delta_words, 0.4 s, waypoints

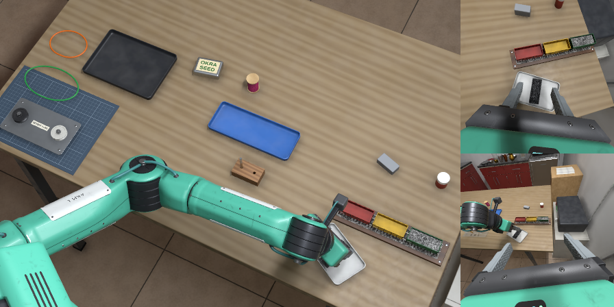R 202 1352 351, 26 56 78, 95 -4 -30, 110. L 134 1553 611, 36 88 31, 63 1 -77, 60. Camera 1632, -6 88 47, 100 6 0

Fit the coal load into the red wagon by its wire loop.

R right 0 tipaway 0 L left 1 down 4 tipaway 0
